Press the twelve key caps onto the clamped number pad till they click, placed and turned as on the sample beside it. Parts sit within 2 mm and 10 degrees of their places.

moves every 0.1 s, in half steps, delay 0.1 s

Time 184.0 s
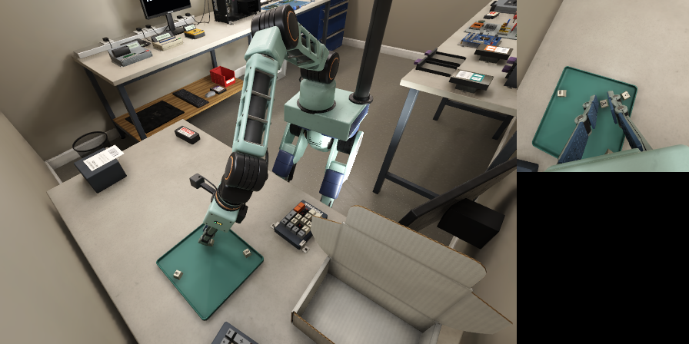C545 R456649345454588509518500598024e505550417

R499512497500498500500
R498522495
R499518496
R501508498
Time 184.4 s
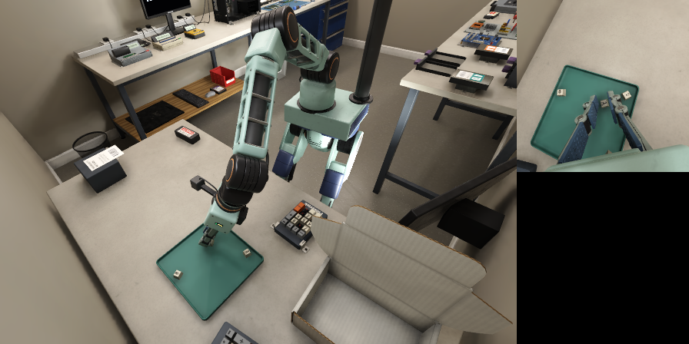C545 R456652344454588508517500599024e504551416

hold
hold
R500500500500498500483
hold
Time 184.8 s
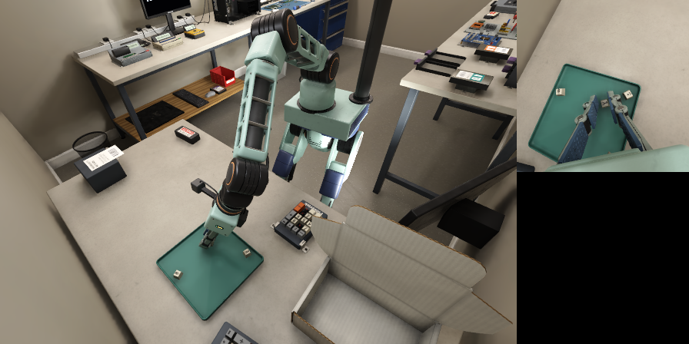C545 R456653344454588508517500599024e504552416

R500500500500500500500
hold
hold
hold
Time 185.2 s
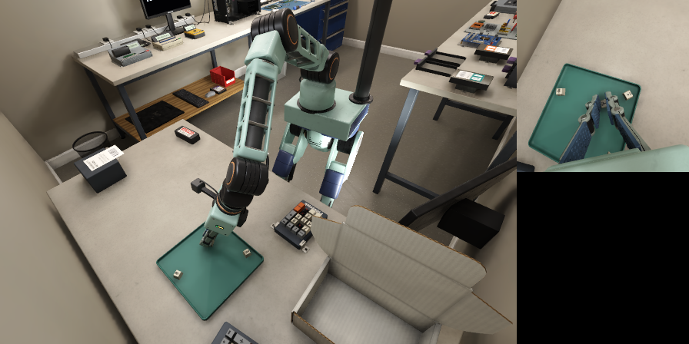C545 R456653344454588508516500599014e504552416

hold
hold
R504482501
R510466501500496500500
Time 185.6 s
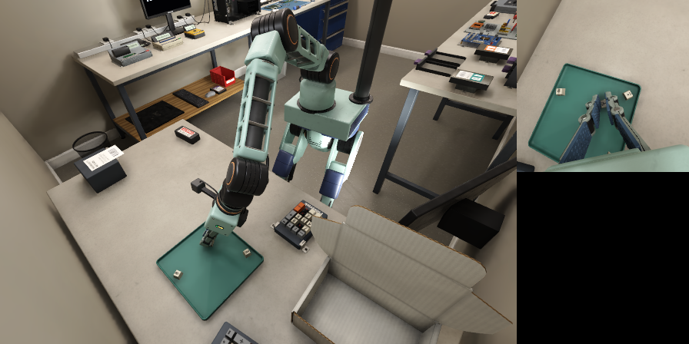C545 R456653344454588508517500599013e504552416

R534462506500472506500
R559470513501444515500
R583474517498422518500e545408569
R597478520497408516500e546408584
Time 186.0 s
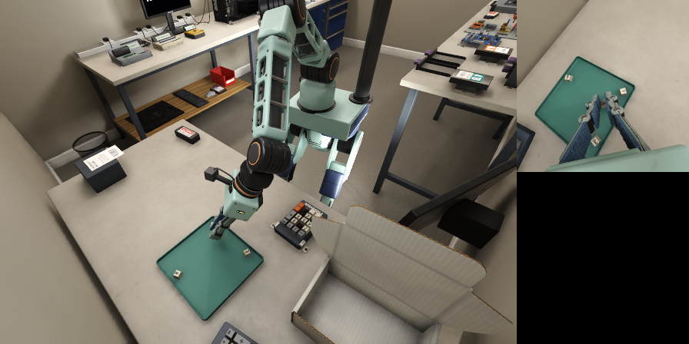C545 R465645346447584493487501599013e509541422

R599484525496404511500e544420586
R597490526497406508500e537436581
R584496521499416504500
R574500518500424500500
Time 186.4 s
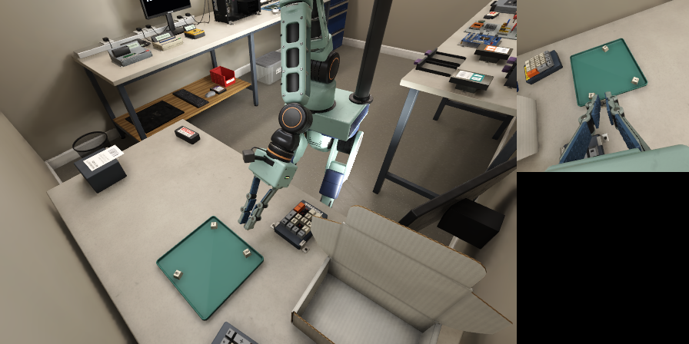C545 R486641351459579454426500567013e519523440

R571500517503426499500
R575500516505416498500
R580500514505410498500
R581500510509406499500
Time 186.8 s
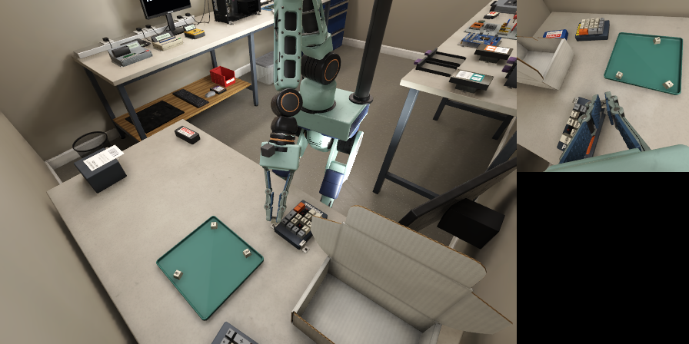C545 R503641355492580441401499512013e517519452

R583498504513406500500
R584504502514410503500
R573508503514420507500
R552512502511440506500
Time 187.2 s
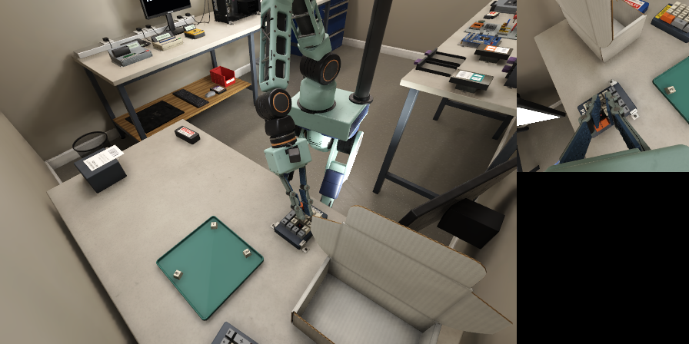C545 R522642357528586456416500446013e511521452

R536512500507460505500
R517508500503482503500
hold
hold
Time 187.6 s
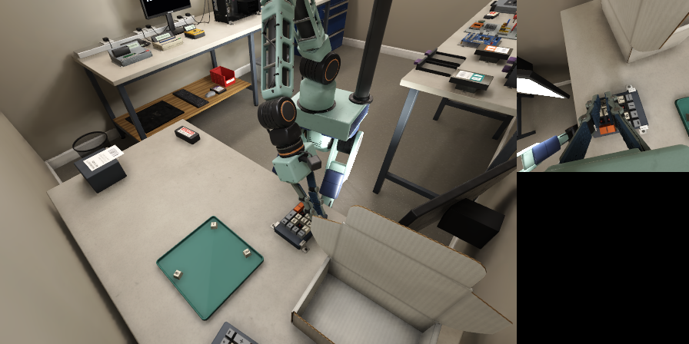C545 R528644357534589469432500427013e511524445

hold
hold
R501514498e485510495
R501526498501498498500e476518489
R499520497
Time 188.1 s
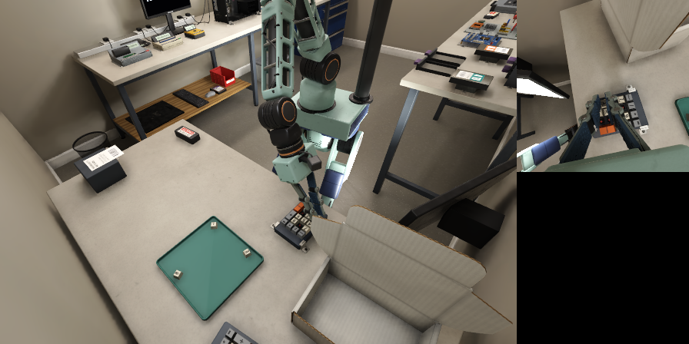C545 R528645357534589468432500427013e510525445

R501508498
hold
R500504500500500500510
R500504500500500500506
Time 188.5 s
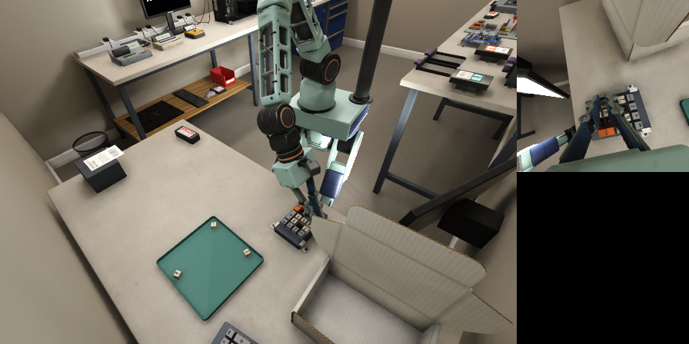C545 R528647357535588469433501426013e508526443

hold
hold
R500502500
R500498500
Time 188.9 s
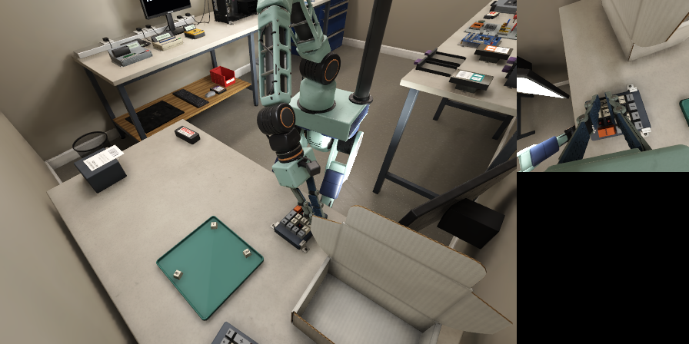C545 R528647356535588469433501426019e508526443

R500494500
R501494498
hold
hold
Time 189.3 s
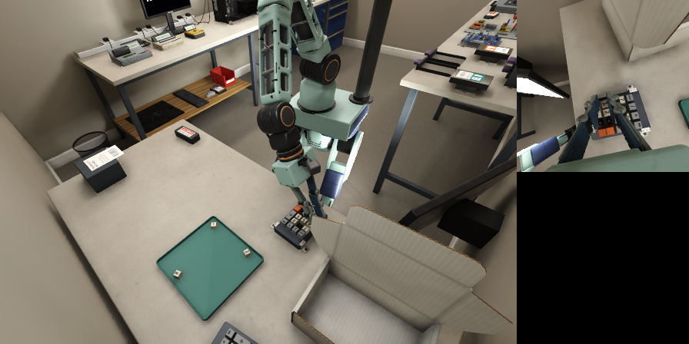C545 R528646356535588469433501426020e508526444

hold
hold
hold
R497500501
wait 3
R502500501500500500481
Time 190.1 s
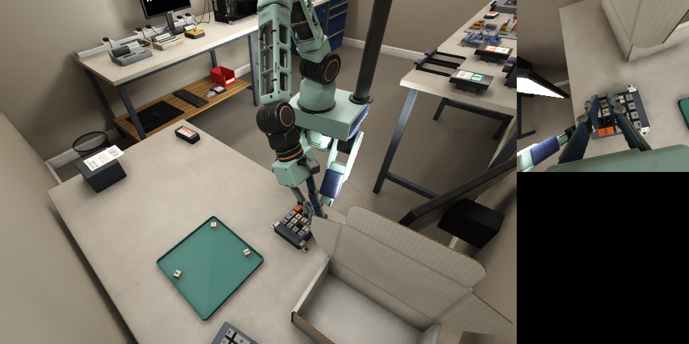C545 R528646356535588469433501426020e508526444

hold
hold
hold
hold
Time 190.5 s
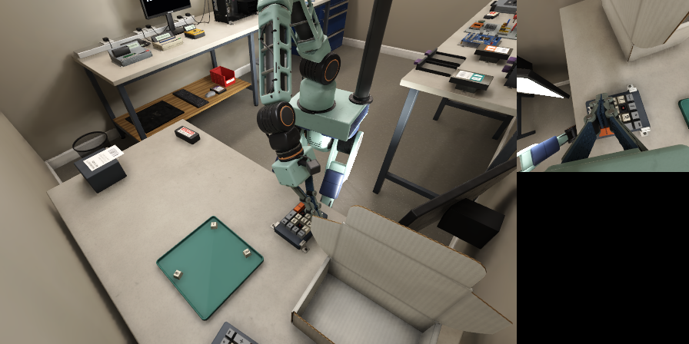C545 R528646357535588469433501426000e508526444

R500502500500494500500
R500504500500490500500
R500506500
R502508501
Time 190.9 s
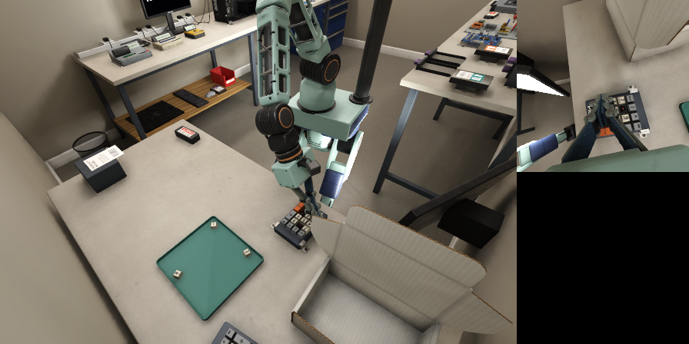C545 R528647357536588470436501423000e508527443

R502506501500504500500
R500502500500510500500
R500504500500512500500
R500504500500512500500
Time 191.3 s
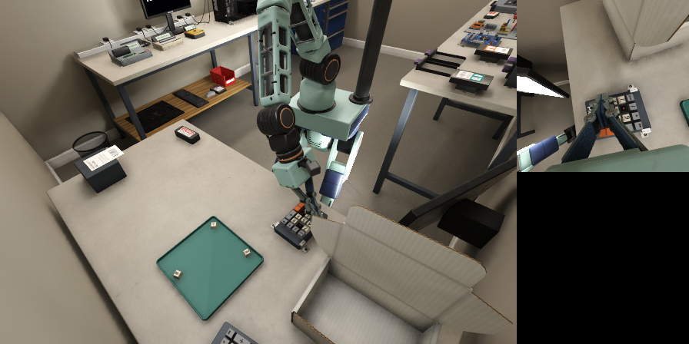C545 R528647357535588469432501426000e508526443

R500510500500508500500
R500516500
R500518500
hold
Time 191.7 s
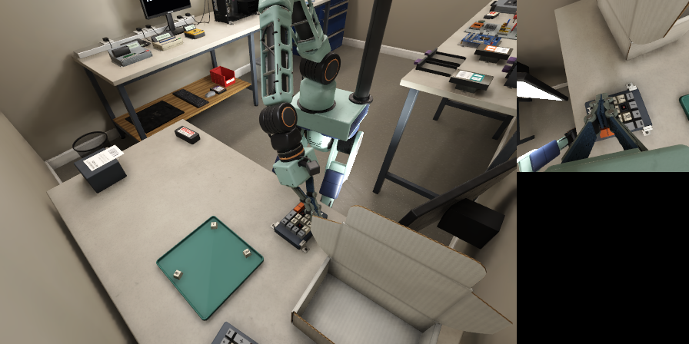C545 R528648357534588466429500429000e509526444

hold
R500496500
R494478500501502498518
R461466501499512497500
R422470504495522496500
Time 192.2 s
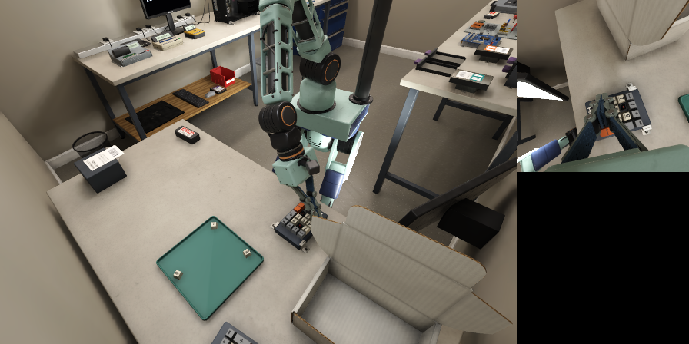C545 R528646356534588467429501430000e509525445

R392484504493530495500
R376494503491536495500
R372500503491538495500
R366506506491538495500e449516529
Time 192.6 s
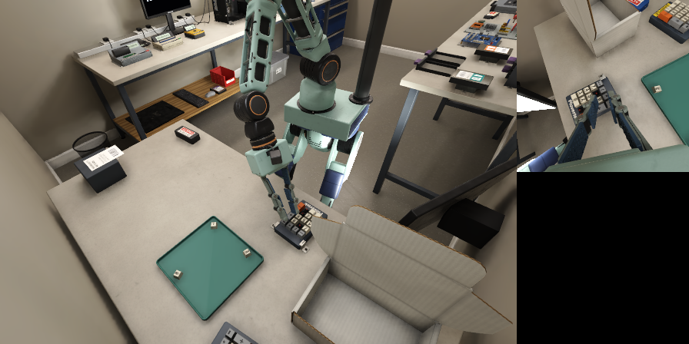C545 R506641357528585456415500447024e505524452

R371510505491538497500e448522528
R372514503490538499500
R378520503490536499500
R387524502490534499500
